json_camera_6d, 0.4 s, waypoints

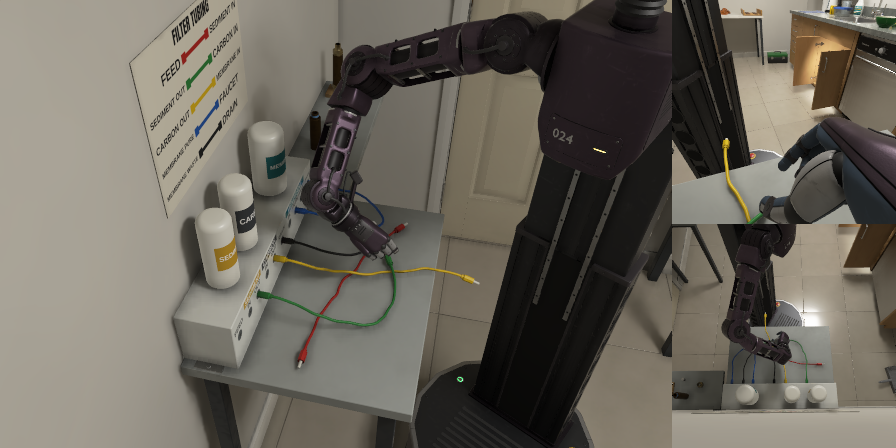R 111 44 1313, 42 31 85, 63 57 -52, 17, tips 13 19 104, 13 60 105, 5 37 62, -9 33 56, -18 33 50. Base. Camera 1851, 0 -75 -67
{"arm": {"position": [0.111, 0.044, 1.313], "rotation": [0.652, -0.757, -0.045, 0.631, 0.574, -0.521], "gripper": 0.017, "thumb": [0.013, 0.019, 0.104], "index": [0.013, 0.060, 0.105], "middle": [0.005, 0.037, 0.062], "ring": [-0.009, 0.033, 0.056], "little": [-0.018, 0.033, 0.050]}, "base": [0.000, 0.000, 0.000]}

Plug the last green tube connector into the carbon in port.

{"arm": {"position": [0.135, 0.040, 1.324], "rotation": [0.342, -0.924, 0.171, 0.921, 0.293, -0.257], "gripper": 0.017, "thumb": [0.012, 0.019, 0.104], "index": [0.013, 0.060, 0.105], "middle": [0.005, 0.037, 0.062], "ring": [-0.009, 0.034, 0.055], "little": [-0.018, 0.033, 0.050]}, "base": [0.000, 0.000, 0.000]}
